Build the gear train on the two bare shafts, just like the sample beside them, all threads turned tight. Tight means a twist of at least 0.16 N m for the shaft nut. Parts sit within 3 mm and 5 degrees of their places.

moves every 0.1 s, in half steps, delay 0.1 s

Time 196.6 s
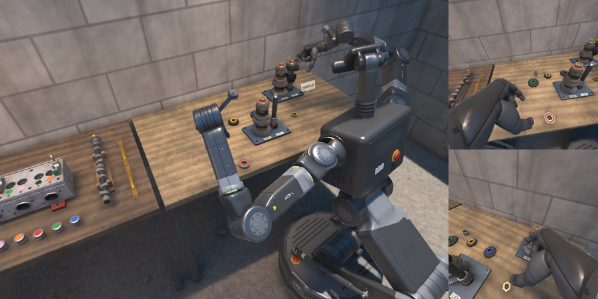C542 R589644556457586474449500586049t515503625i515590626m506543574r490540566l478539560e693639551 L495643436540587530560500420026t515482625i515425625m507457574r490460566l478461559e514659354

hold
hold
hold
E513500
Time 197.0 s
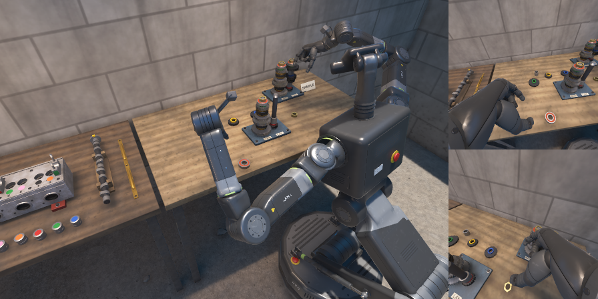C542 R589644556457586474449500586049t515503625i515590626m506543574r490540566l478539560e693639551 L495643435540587530560500420026t515482625i515425625m507457574r490460566l478461559e514659354

E538500
E573500
E605500
E628500
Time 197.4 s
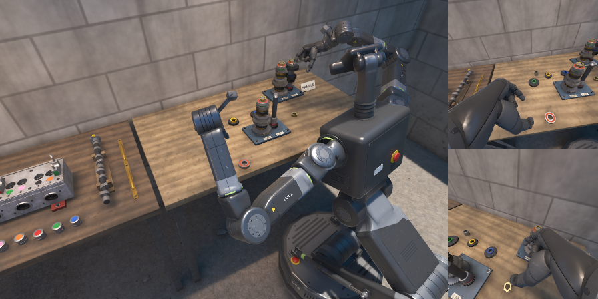C542 R589644556457586474449500586049t515503625i515590626m506543574r490540566l478539560e693639551 L495644435540587530560500420026t515482625i515425625m507457574r490460566l478461559e514659354

E638500
E633500
E613500
E580500
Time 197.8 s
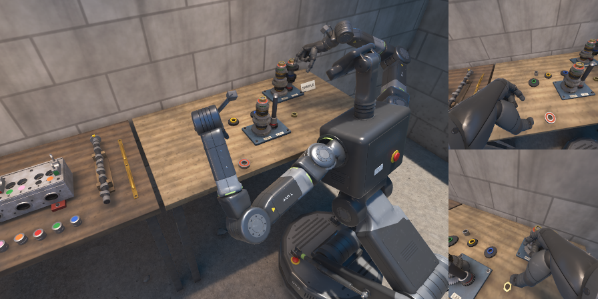C542 R589644556457586474449500586049t515503625i515590626m506543574r490540566l478539560e693639551 L495644435540587530560500420026t515482625i515425625m507457574r490460566l478461559e514659354

hold
hold
hold
hold
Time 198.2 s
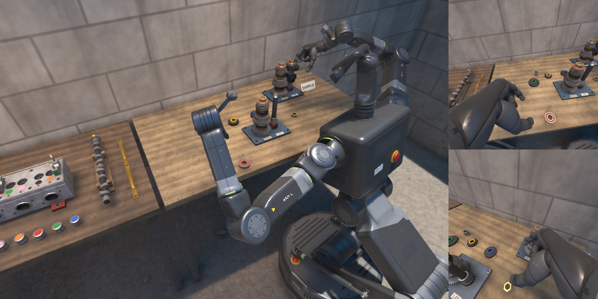C542 R589644556457586474449500586049t515503625i515590626m506543574r490540566l478539560e693639551 L495644435540587530560500420026t515482625i515425625m507457574r490460566l478461559e514659354

hold
hold
hold
R472516490500496500500
R437534482500490500500
